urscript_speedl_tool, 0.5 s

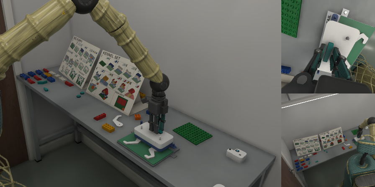R 99 696 1098, 0 100 0, -71 0 -70, 26. Base. Camera 781, 1 43 90, 100 -3 0

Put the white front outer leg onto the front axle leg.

speedl(in_tool([-0.026, 0.002, -0.063, 0.00, 0.00, -0.02]), a=5)
rq_move(169)
set_base([0.000, 0.000, 0.000])
